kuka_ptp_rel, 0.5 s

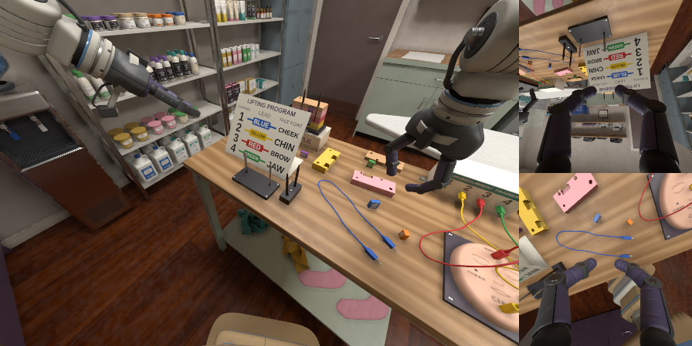R joints 147 22 -122 103 -73 36 -48, 406 -238 205, 14 -8 -99, -85 -53 -8, 27, tips 0 -22 146, 0 21 147. L joints 130 55 -90 109 -66 17 25, 473 223 292, 53 -49 -70, 68 73 0, 27, tips 0 22 146, 0 -21 147. Torso joints 406. Base. Camera 112 13 460, 72 10 -69, 14 -99 0

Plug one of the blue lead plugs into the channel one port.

R: PTP_REL {A1 -3.84, A2 -10.59, A3 -7.96, A4 -6.90, A5 -0.16, A6 11.11, A7 25.33}
R: GRIP(26.6)
L: GRIP(27.4)
